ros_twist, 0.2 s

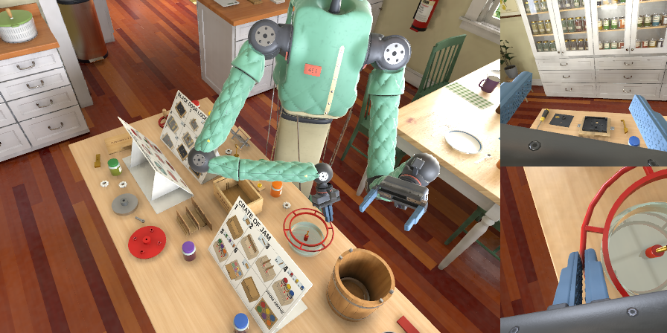R 500 117 883, 46 31 -83, 56 -83 0, 5. L 820 141 1368, 81 -58 -10, -58 -75 -33, 110. Base. Camera 1350 -171 2053, -68 -5 -73, -13 99 5

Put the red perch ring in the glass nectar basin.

right_twist: {linear: {x: -0.009, y: 0.005, z: -0.091}, angular: {x: 0.01, y: 0.00, z: 0.02}}
right_gripper: {position: 0.000}
left_twist: {linear: {x: 0.000, y: 0.000, z: 0.000}, angular: {x: 0.00, y: 0.00, z: 0.00}}
left_gripper: {position: 0.110}
cmd_vel: {linear: {x: 0.000, y: 0.000}, angular: {z: 0.00}}
